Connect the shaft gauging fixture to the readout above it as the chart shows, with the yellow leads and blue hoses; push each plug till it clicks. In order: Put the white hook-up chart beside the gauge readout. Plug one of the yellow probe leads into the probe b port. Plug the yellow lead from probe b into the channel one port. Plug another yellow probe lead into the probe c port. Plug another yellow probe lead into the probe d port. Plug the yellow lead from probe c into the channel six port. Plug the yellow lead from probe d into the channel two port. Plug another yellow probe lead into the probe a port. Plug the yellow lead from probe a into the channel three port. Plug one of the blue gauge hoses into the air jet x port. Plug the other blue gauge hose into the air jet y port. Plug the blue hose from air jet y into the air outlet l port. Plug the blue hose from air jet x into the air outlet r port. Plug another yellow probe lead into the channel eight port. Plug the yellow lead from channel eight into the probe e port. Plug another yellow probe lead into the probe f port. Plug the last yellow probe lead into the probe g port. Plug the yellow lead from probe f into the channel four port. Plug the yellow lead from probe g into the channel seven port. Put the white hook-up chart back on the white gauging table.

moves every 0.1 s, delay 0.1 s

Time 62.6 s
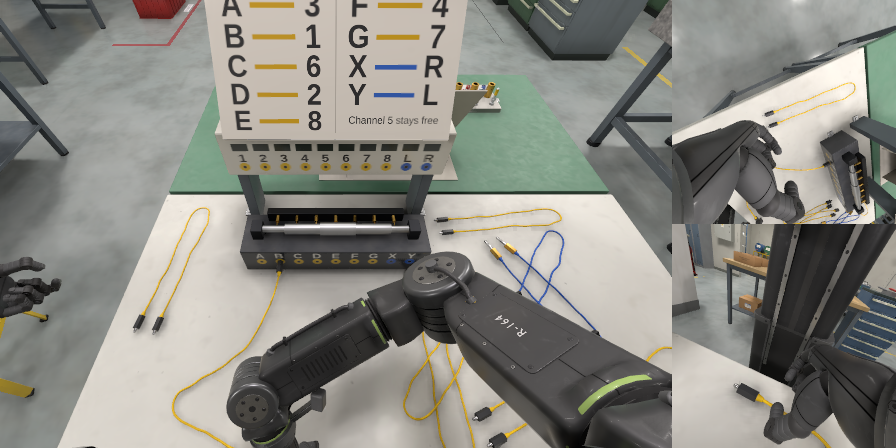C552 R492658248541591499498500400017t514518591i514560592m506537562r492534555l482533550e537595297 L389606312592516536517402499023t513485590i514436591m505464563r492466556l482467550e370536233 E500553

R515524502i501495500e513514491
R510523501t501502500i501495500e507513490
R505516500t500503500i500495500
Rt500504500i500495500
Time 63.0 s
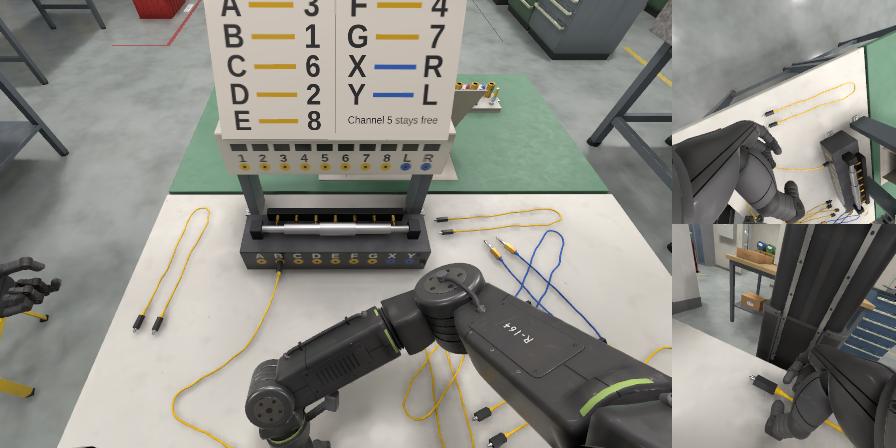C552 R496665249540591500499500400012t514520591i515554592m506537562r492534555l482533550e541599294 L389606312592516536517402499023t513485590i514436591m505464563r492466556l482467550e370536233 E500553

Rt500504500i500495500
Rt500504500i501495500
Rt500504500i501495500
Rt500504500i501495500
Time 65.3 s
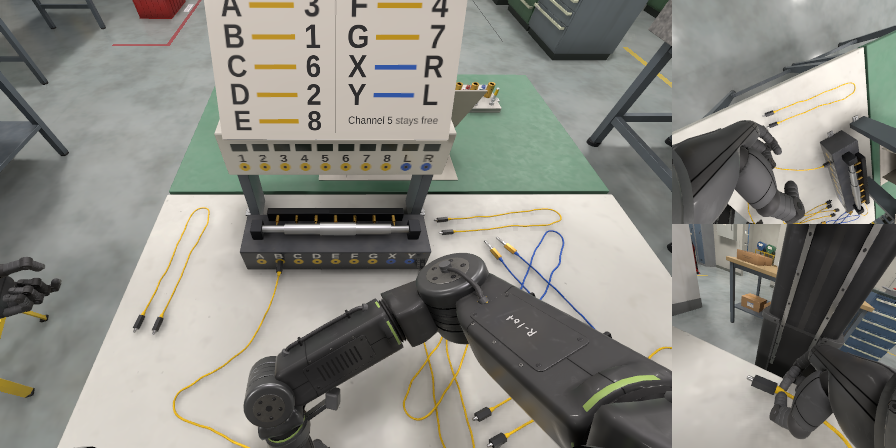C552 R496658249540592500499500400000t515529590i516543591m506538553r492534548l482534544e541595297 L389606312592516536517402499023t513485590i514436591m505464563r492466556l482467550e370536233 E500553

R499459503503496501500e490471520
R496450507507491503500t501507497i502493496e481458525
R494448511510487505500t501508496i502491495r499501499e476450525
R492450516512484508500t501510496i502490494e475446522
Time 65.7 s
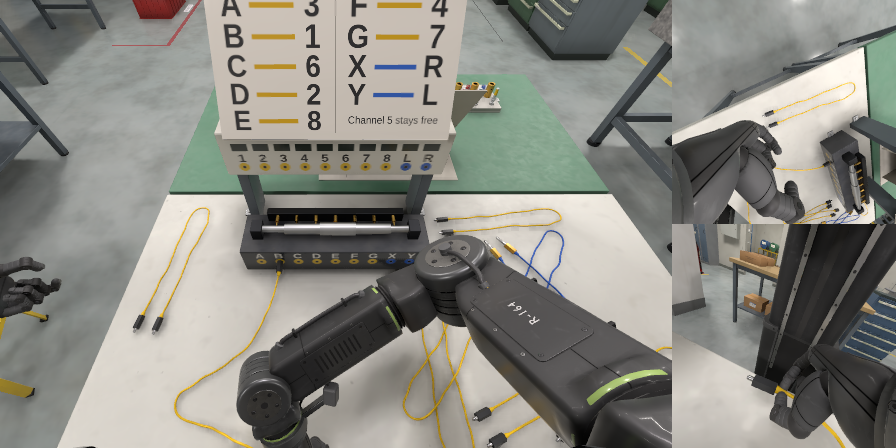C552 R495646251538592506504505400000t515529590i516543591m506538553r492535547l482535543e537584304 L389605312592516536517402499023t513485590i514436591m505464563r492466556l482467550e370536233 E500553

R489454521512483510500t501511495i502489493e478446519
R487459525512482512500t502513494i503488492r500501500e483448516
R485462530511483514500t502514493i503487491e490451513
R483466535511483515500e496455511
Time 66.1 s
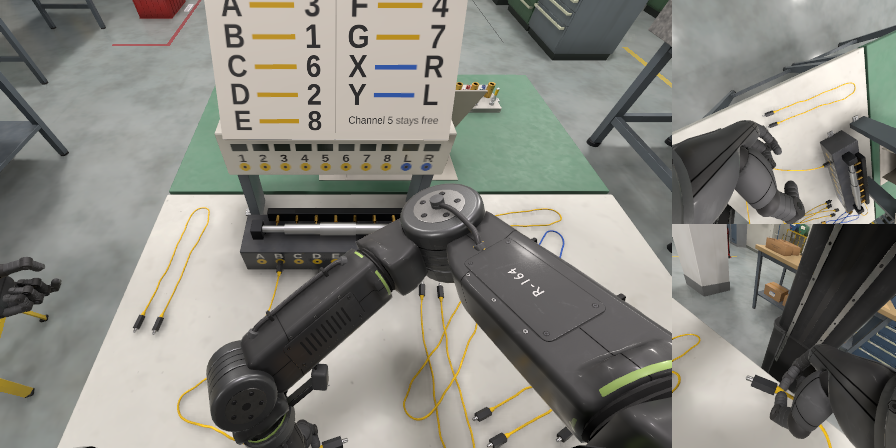C552 R491632258525594524520519404000t515529590i516542592m506538553r491536547l482535543e532568310 L389606312592516536517402499023t513485590i514436591m505464563r492466556l482467550e370536233 E500553

R481468540510483516500e503458510
R479470543510483516500e505462508
R476472548510483516500
R474474552510483516500
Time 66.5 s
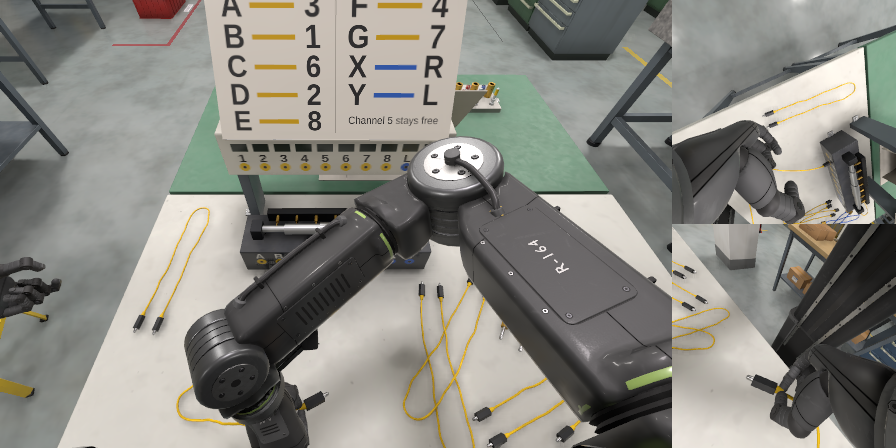C552 R484622271503593537533534412000t515530590i516542592m506538553r492536547l482535543e533556313 L389606312592516536517402499023t513485590i514436591m505464563r492466556l482467550e370536233 E500553

R472476556510483515500
R471478558511482514500
R471481560512482513500
R471484561513482512500
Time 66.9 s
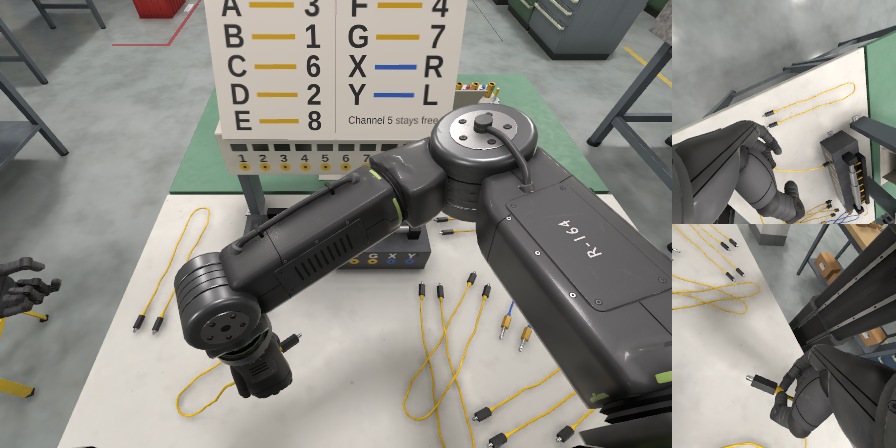C552 R474615289481587544542548423000t515530590i516542592m506538553r492536547l482535543e537549314 L389606312592516536517402499023t513485590i514436591m505464563r492466556l482467550e370536233 E500553

R471487562514483511500e499487500
R471490562516483510500e497489500
R473492560517483509500e496490499 Le500501500
R475495557518483509500e498501500
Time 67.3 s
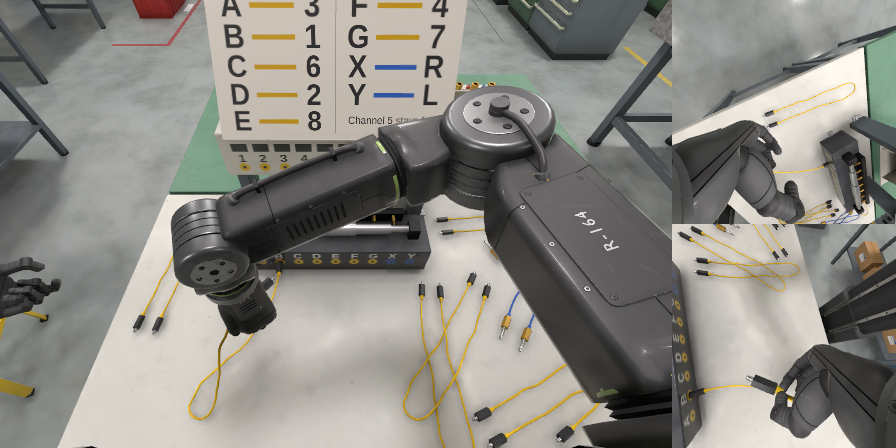C552 R464611309462577551548564440000t514530590i516542592m506538553r492536547l482535543e537546314 L389606312592516536517402499023t513485590i514436591m505464563r492466556l482467550e370536233 E500553

R478497554519483508500e500510500 Le500503500
R480499552519483509500e502521500
R482502550518483509500e507528500 Le500502500
R484504547518483510500e510534499
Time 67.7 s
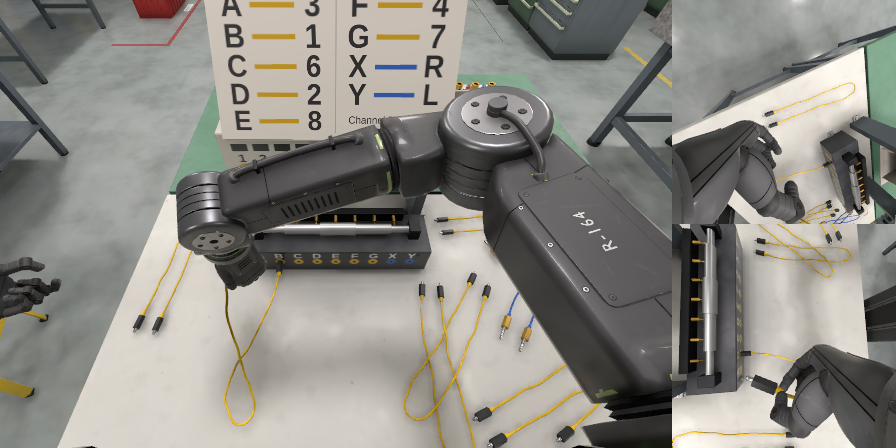C552 R456609327446563556551577463000t514530590i516542592m506538553r492536547l482535543e538550314 L389606312592516536517402499023t513485590i514436591m505464563r492466556l482467550e370536233 E500553

R487507544516483510500e512533499
R490507541515484510500e511528499
R493508535513486510500e511521499
R495507528510488509500e510516499
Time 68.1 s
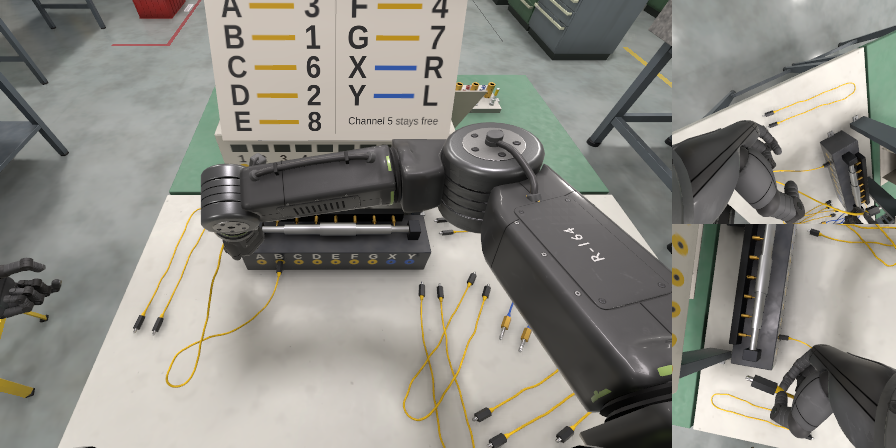C552 R450610341430548554548587485000t514530590i516542592m506538553r492536547l482535543e541559314 L389606312592516536517402499023t513485590i514436591m505464563r492466556l482467550e370536233 E500553

R498505518
hold
R501502502
R501501499501499501500t501510495i502490493
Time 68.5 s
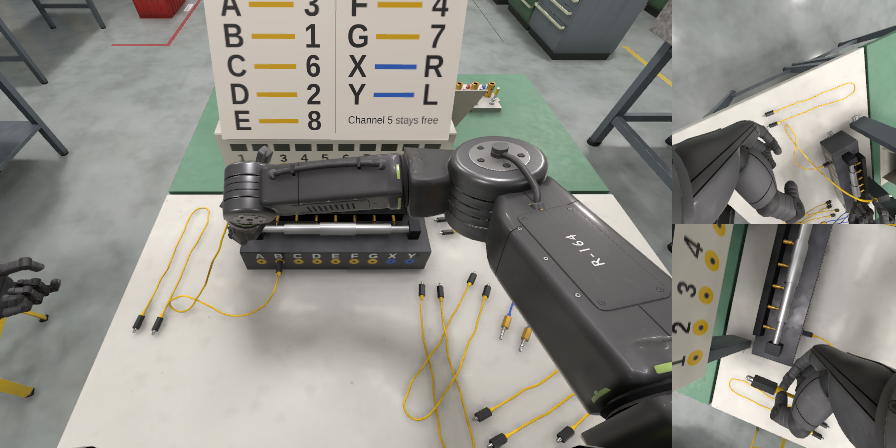C552 R449611347423539550543590495000t514530590i516542592m506538553r492536547l482535543e543561313 L389605312592516536517402499023t513485590i514436591m505464563r492466556l482467550e370536233 E500553

Rt501506498i502493496
hold
hold
Rt501507497
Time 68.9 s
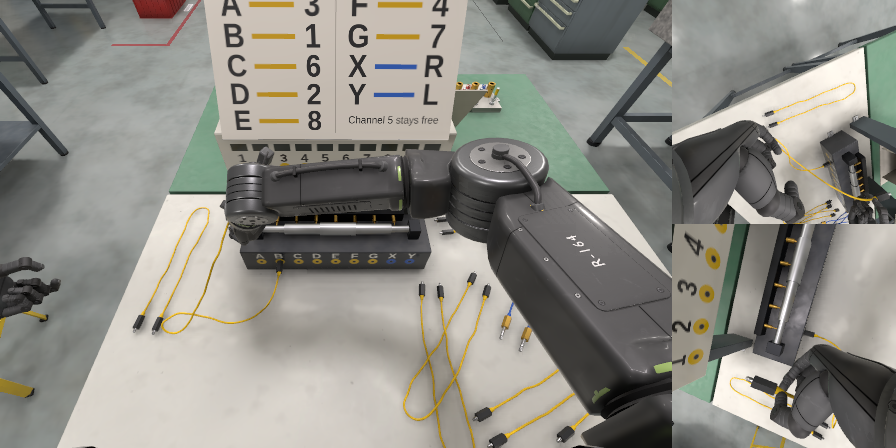C552 R449612347423539550543590496000t514529591i516543592m506538553r492536547l482535543e543561313 L389605312592516536517402499023t513485590i514436591m505464563r492466556l482467550e370536233 E500553

R501499499 B506500500
B515499501
B521498501
B517498501
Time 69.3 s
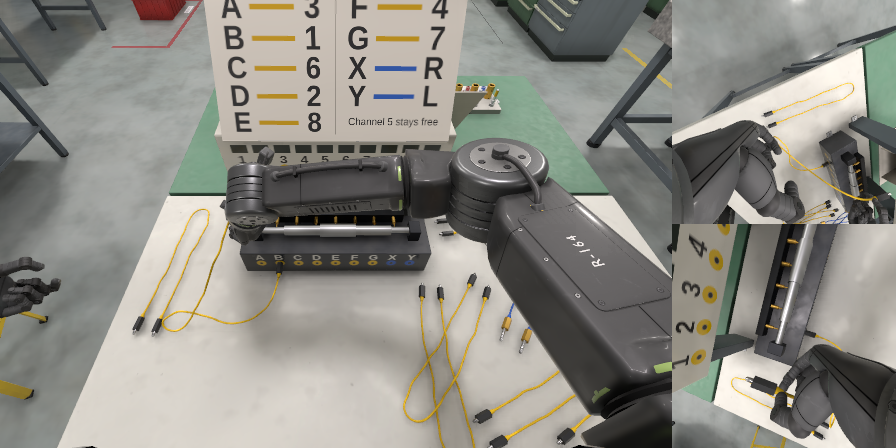C552 R449611348423538550543590496000t514529591i516543592m506538553r492536547l482535543e544561317 L389605313592516536517402499023t513485590i514436591m505464563r492466556l482467550e371536236 E500553

hold
hold
hold
hold
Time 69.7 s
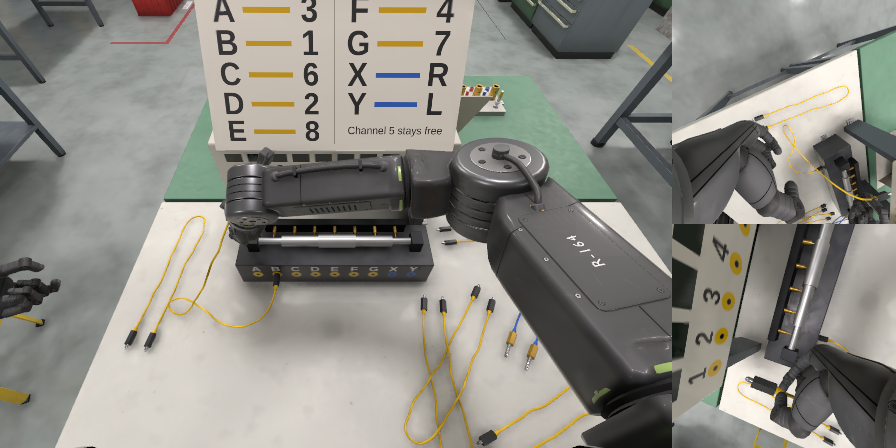C552 R449612346423539550542590496000t514529591i516543592m506538553r492536547l482535543e543561312 L389605311592516536517402499023t513485590i514436591m505464563r492466556l482467550e370535231 E500553

hold
hold
hold
hold
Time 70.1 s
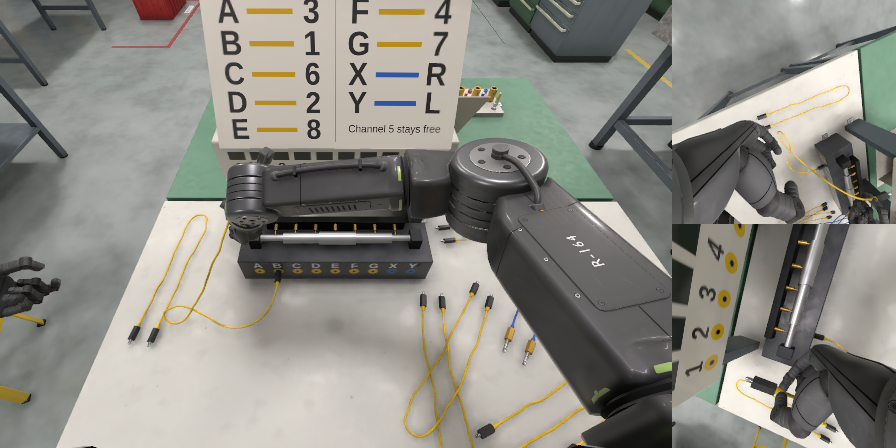C552 R449612347423539550543590496000t514529591i516543592m506538553r492536547l482535543e543561313 L389606312592516535517402499023t513485590i514436591m505464563r492466556l482467550e370536233 E500553

hold
hold
hold
hold
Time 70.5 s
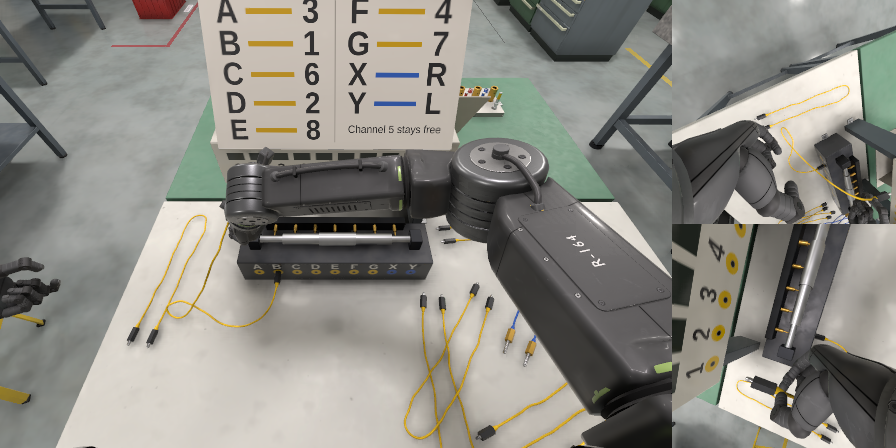C552 R449612347423539550543590496000t514529591i516543592m506538553r492536547l482535543e543561314 L389605312592516536517402499023t513485590i514436591m505464563r492466556l482467550e370536233 E500553

R501502507501497502500
R500504513503494504500
R500507522503493505500
R500509526503494505500
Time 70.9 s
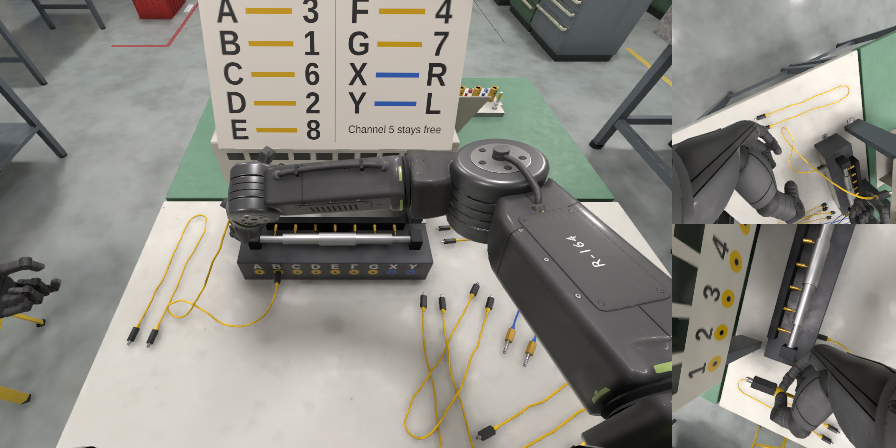C552 R449612350420536548541591499000t514529591i516543592m506538553r492536547l482535543e544562313 L389605312592516536517402499023t513485590i514436591m505464563r492466556l482467550e370536233 E500553

R501507521t501508496i502491494
R501504512t501510495i502490493
R501501504t502511494i503489492
Rt501507497i501493495
